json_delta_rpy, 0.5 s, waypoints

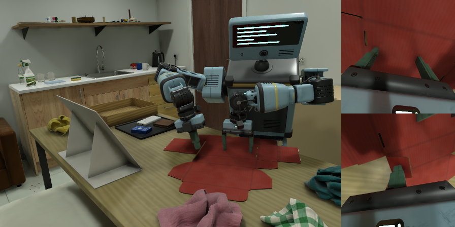R 595 -217 54, 0 28 -96, 2 96 28, 0. L 500 -71 15, 0 0 -100, -1 -100 0, 95. Base. Camera 1561 54 475, -90 -35 -27, -35 94 -6

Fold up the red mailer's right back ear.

{"right": {"position": {"x": 1.4, "y": 18.7, "z": -25.8}, "rotation": {"roll": -8.2, "pitch": -0.1, "yaw": 0.1}}, "left": {"position": {"x": 0.4, "y": 0.2, "z": -11.0}, "rotation": {"roll": 0.0, "pitch": -0.1, "yaw": -1.0}}, "base": {"forward": -0.1, "left": -0.2, "turn_left": -0.1}}
